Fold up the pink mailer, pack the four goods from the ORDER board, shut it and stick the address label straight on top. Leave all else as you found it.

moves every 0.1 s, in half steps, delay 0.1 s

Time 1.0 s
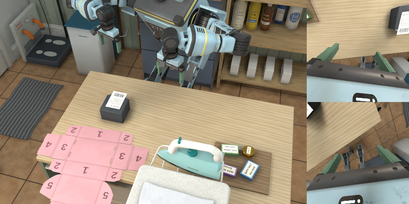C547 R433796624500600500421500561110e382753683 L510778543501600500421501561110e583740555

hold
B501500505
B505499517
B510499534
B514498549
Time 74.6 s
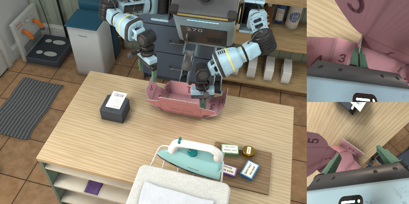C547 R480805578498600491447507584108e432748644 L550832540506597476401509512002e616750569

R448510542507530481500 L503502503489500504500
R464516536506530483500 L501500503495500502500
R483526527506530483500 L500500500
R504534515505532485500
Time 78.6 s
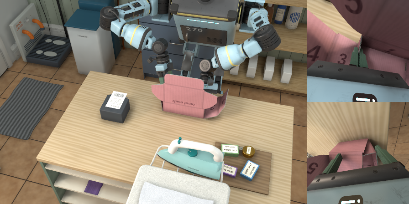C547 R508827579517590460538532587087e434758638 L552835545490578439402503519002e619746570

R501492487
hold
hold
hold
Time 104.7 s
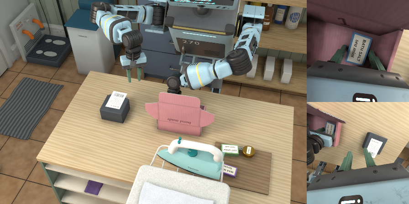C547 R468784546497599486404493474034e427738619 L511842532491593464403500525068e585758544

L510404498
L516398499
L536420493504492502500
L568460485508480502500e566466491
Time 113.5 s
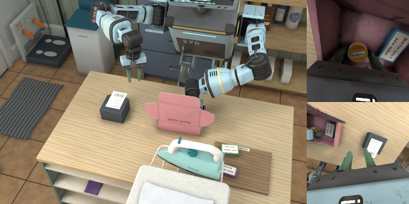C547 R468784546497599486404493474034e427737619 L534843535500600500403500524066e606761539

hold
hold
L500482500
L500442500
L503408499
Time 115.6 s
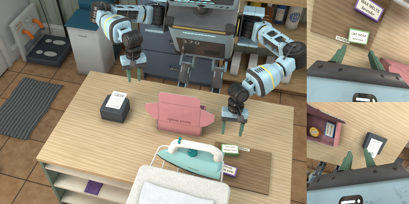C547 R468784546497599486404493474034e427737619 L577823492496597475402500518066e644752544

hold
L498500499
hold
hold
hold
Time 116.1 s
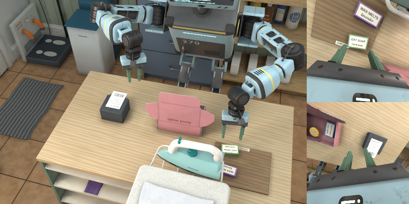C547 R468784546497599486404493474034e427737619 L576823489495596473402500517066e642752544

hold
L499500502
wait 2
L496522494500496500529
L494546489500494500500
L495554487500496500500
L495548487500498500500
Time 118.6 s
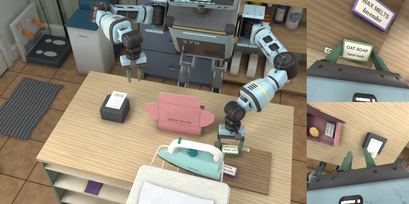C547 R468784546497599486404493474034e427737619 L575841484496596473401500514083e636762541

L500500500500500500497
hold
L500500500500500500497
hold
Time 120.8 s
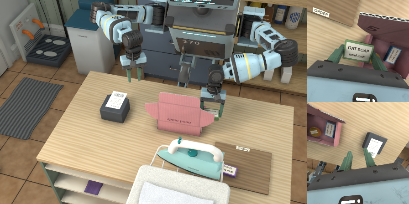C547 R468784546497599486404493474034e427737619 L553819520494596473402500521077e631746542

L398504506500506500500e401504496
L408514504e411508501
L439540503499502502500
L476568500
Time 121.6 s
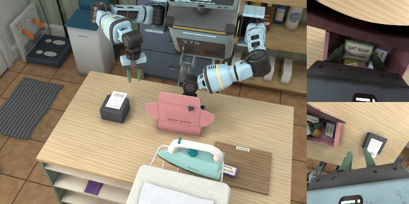C547 R468784546497599486404493473034e427737619 L529837521494596473403500524077e605757539

L503518499
L504518500
hold
L500502500
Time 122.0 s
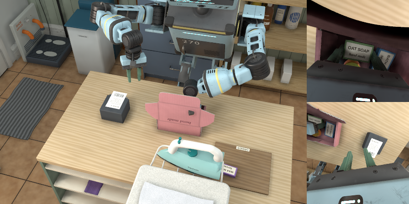C547 R468784546497599486404493473034e427737619 L529842521493596473403500524077e604760539

hold
hold
L500502500500500500511
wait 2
L500498500
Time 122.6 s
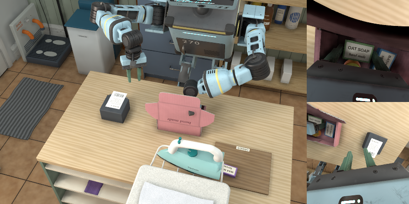C547 R468784546497599486404493474034e427737619 L529843521493596473403500524088e604761539

hold
hold
L498476499
L497434501
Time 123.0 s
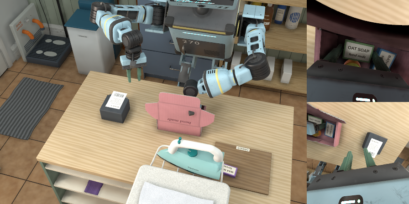C547 R468784546497599486404493474034e427737619 L529843521493596473403500524088e604760539

L499404502e512442508
L504396502e516436509
L529418498497502501500
L568460492492504503500
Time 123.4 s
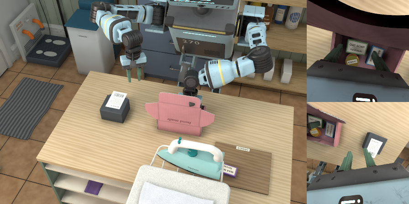C547 R468784546497599486404493474034e427737619 L529825521493596473403500524088e607750540

L596486487487506505500
L605498487487506505500
L603498488487506505500
L603500488487504505500e610502524
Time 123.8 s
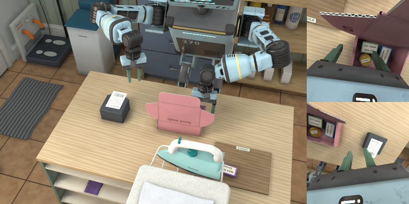C547 R468784546497599486404493473034e427738619 L547819519489593465404499528088e627746542

L602500483487504505500e608506532
L601500476485506504500e611514540
L586506456485508504500e593524538
L557512429482506505500e559526525
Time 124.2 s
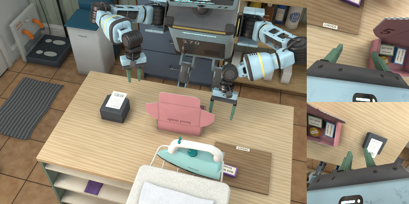C547 R468785546497599486404493473034e427738619 L570819516484588456405499532088e652748549

L525518408482506505500e517520506
L498522398485506504500
L482520395487506505500
L477518397486506507500
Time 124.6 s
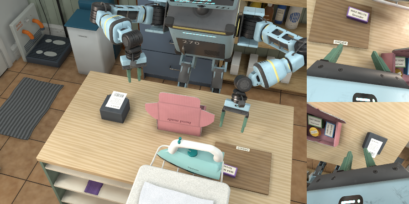C547 R468785546497599486404493474034e427738619 L577823498478582447407499537088e658753551

L476518399486504507500
L477518406487504505500e454516475
L481514427489504504500
L489506457
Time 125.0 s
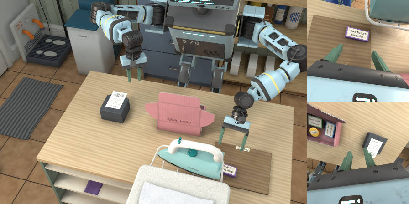C547 R468784546496599486404493474034e427738619 L573827476473575440409500541088e650757546

L493502481497500501500
L496500494497500501500
L498500499
hold
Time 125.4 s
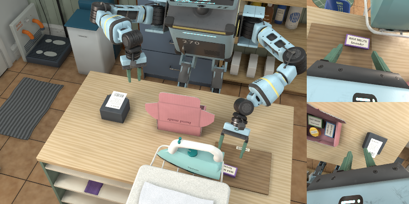C547 R468784546497599486404493473034e427737619 L572828470472573438409500542088e647759544

hold
L494512489500500500522
L487526476
L483532475
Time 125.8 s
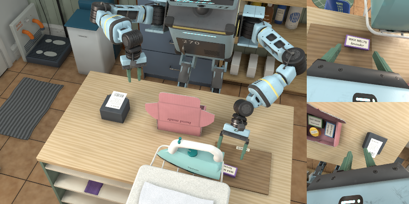C547 R468784546497599486404493474034e427737619 L571830468471573438409500542103e646759544

L487528476
L489526477
L490524480
L490522482
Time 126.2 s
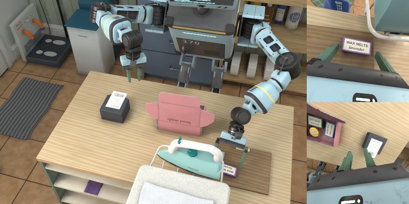C547 R468784546497599486404493474034e427737619 L568836463471573438409500542110e639764541

L492520483
L494518484
L493516486
L495510491
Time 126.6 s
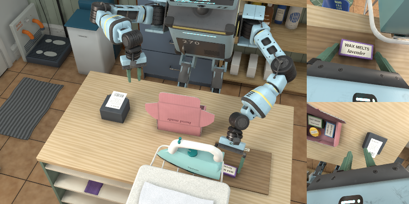C547 R468784546497599486404493474034e427737619 L566841459471573438409500542110e634767540

hold
hold
hold
L500502500500502500497
L500504500
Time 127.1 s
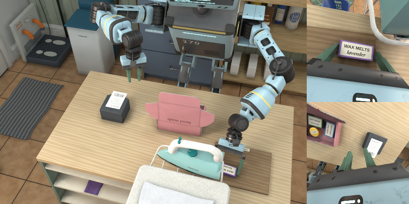C547 R468784546497599486404493473034e427737619 L566841459471573438409500542110e633768540

hold
L500504500500498500497
hold
L500504500502500501497
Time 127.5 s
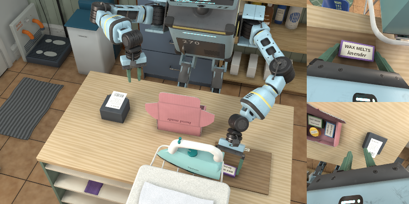C547 R468784546497599486404493474034e427737619 L566841459472573438409501542104e633768540

hold
L499504502500500500497
hold
hold
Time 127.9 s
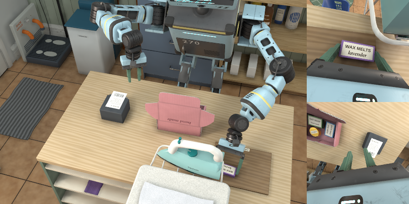C547 R468784546497599486404493473034e427738619 L566841459472573438409500542100e633768540

L509482519
L517460539
L523444546
L522444552
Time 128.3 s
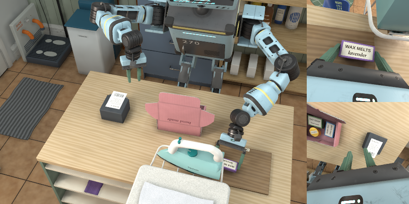C547 R468784546497599486404493474034e427738619 L568836464471573438409500542100e638765541

L522442563502498501500
Re500500500 L522442576502496501500e558462527
L523446588500494500500e558466531
L525458595500494500500e554476531
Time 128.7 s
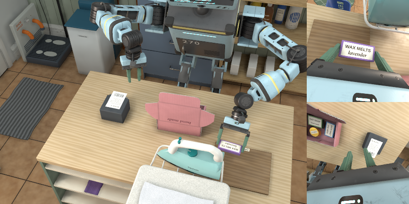C547 R468784546497599486404493473034e427738619 L573824479472573438408500540100e651758546

L523474599500494500500
L519486601501494498500
L510492602501494498500
L494494599500494500500
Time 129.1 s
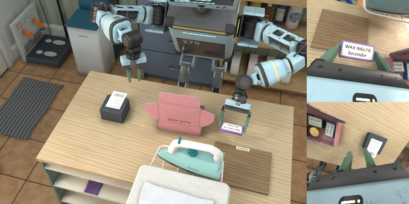C547 R468784546497599486404493473034e427738619 L578818501476573436407500536100e662755553

L459498580500494500500e460490477
L425500558500494500500
L403502534501494498500
L396502520503494499500
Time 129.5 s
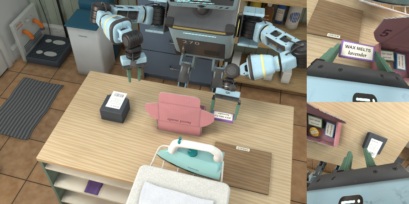C547 R468784546497599486404493474034e427738619 L567818516478573435405500532100e655754549

L397502514502494501500
L396502516500496500500e382496474
L397500514500496500500
L397502512500496500500
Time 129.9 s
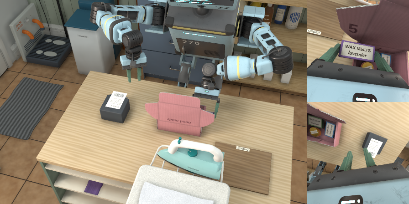C547 R468784546496599486404493474034e427738619 L544818519481573435404501528100e629753540

L408518513500496500500
L427534510499496502500
L460558506
L489574499
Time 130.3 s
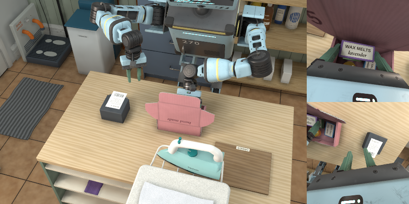C547 R468784546497599486404493474034e427738619 L525823521483573434403500524100e607757539

L503562497
L504536500
L504522500
L503518499
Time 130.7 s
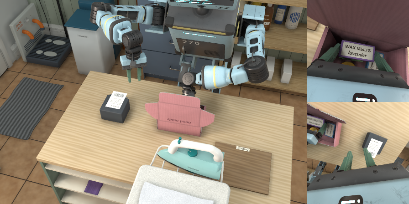C547 R468784546497599486404493473034e427738619 L526835521483573434403500525100e604765539

L503510499
hold
L500504500
hold
L500500500
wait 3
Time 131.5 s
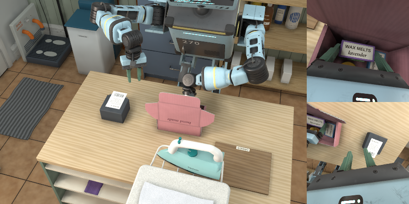C547 R468784546497599486404493474034e427738619 L526836521483573434403500525100e604766539

R500500500500500500540 L500500500500500500510
R500500500500500500540 L500502500
R500500500500500500540 L502504501
hold
hold
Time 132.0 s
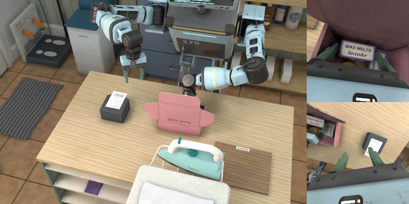C547 R468784546497599486404493474069e427738619 L526837521483573434403500525110e604766539

hold
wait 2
L500496500
L497462501
L495420502
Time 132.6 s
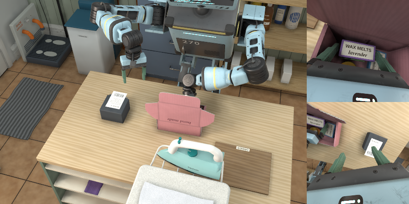C547 R468784546497599486404493474080e427738619 L526836521483573434403500525110e604764539

L505406503503504499500
L520412505506512496500
R514504489496496498500 L538432509510520493500
R530508474490492493500 L554444512512528492500
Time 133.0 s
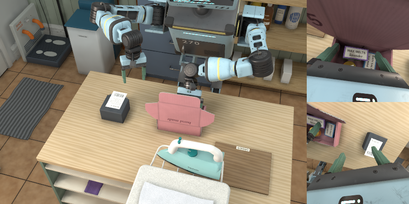C547 R468784546497599486404493473080e427738618 L528817522480575437405501531110e613752539

R538512465487490490500 L565452512513534491500
R538512465487490490500 L567454511513534491500
R536510466486490491500 L557456504515534491500
R536510466486490491500 L549456494515534491500
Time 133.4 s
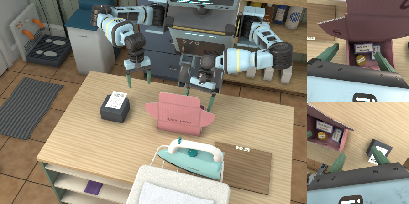C547 R475787540504598479405497468080e428740615 L541807524473581449414503550110e630747542

R536510464486490491500 L539454474514532489500
R536510464486490491500e508508484 L531452457514532489500
R536512466487490490500e510504483 L521452446515534491500
R535512468489490491500e508510484 L515456443515534491500
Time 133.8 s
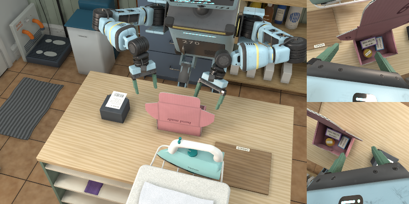C547 R484789531513594468408499460080e430743611 L550796518468589468431501572110e644744546

R525506479492494494500 L509470460510524493500
hold
R500500500 L498500499
hold
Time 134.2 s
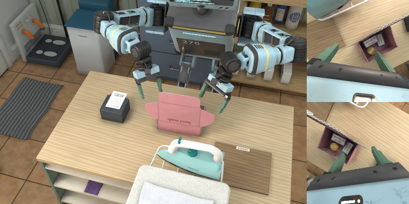C547 R488790528518592465410501456080e431744609 L552790511467592478442499581110e643744546

hold
hold
L501500498
L501500498
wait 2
R503516493 L495518496500500500470
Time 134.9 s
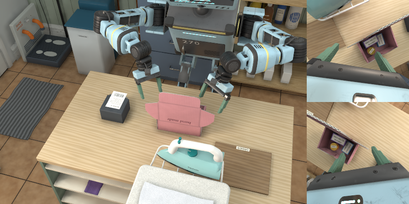C547 R488791528518592465410501457080e431744609 L552791511467592478441499581110e643744546

R507534485 L488536492
R508542484 L484542488e484508492
R508542484 L484540488e485508493
R508540484 L486540491
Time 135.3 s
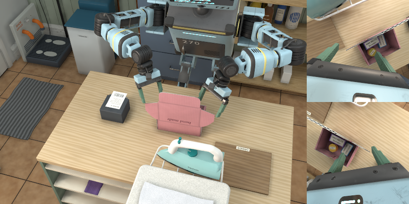C547 R489796525518592465410501457080e432746607 L550797509467592478441499581110e641746545

R507538485 L486538491
R504522491 L492522494
R501508498
hold
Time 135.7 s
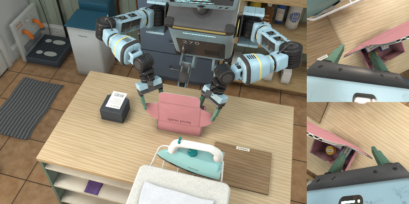C547 R491804522518592465410501456080e433750604 L547804507467592478442499581080e638749543

hold
hold
hold
L500500500
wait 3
R499498502504500502460 L501498503502500496460
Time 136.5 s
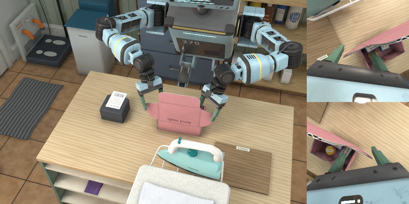C547 R491804523518592465410501456080e433750604 L547804508467592478442499581080e639749543

R499498506507500503460 L502498505505500494460
R500500509511500505460 L501500507507500490460
R502502510515500507500 L502502510509500486460
R501500512515498507500 L504500511509500486460
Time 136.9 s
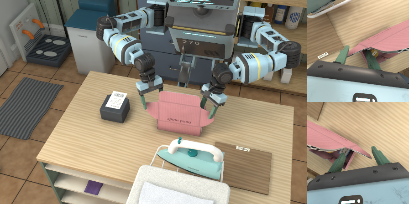C547 R491804524515594470410501457080e434749603 L548804509473594481441499581044e636748543

R502498514515498507460 L507498514509500489463
R501500516511500505460 L507500514509500491500
R502500514509500504460 L508500510504500491500
R501500512505500503460 L507502510
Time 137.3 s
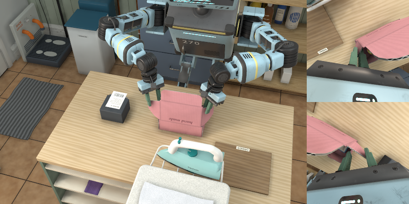C547 R491804527511597479410501456040e437747600 L548804512479597487442498581003e633747542

R502500510502504501500 L504502511502496496500
R507502510497514501500 L500504513498484499500
R509502509493522501500e499486506 L498504514496476500500
R502502505495520502500 L498504508496482498500
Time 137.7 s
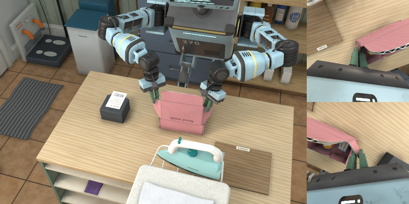C547 R494804529509597478407500463002e437745600 L548804515481597484435500576002e633746543

L504504500
hold
R489502499499504502500
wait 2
R497504505495518502500 L504506502497482501500
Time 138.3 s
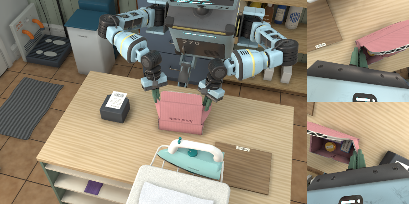C547 R494804530508597477406500465002e437745601 L548804515482597482433501574002e633745543

R503506512488532501500 L499506506492470503500
R506508516487536500500 L498508508491466505500
R508508517488536501500 L497508507491464505500e490486502
R510508516488536501500 L497508507491464505500e486484502
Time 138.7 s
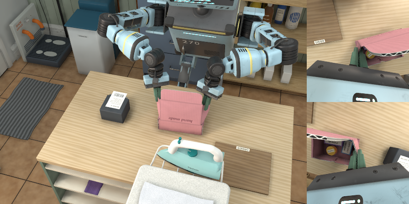C547 R495804532503595470402497481002e437743602 L547804517483595474422503563002e632744543

R510508516487534500500 L497510507490466507500e486486502
R511510514485532500500 L498510510490468508500e488492501
R511510509484532497500 L499512513490468508500
R509510509482532496500e512492492 L499512513489470510500
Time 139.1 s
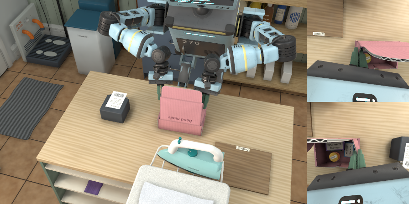C547 R498806536495591460400497506002e438741602 L546805519485591461409503542002e630740544

R509512509481530498500 L500514513489470510500
R508516510478526499500 L502518514484474510500
R507520514473520501500 L503520517479482512500
R506522516470512504500 L505524518475488511500
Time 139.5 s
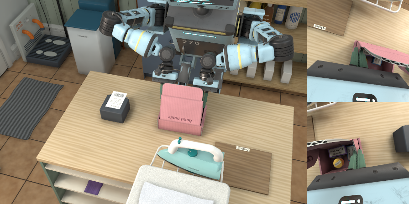C547 R501808538487585448404501526002e441740600 L546806522487584447403499522002e627740544

R504524515471508506500 L508526517473492510500
R502526514471504506500 L508528517472496507500
R502524514472502507500 L508528517475496506500
R500516509483502503500 L507520510487498505500
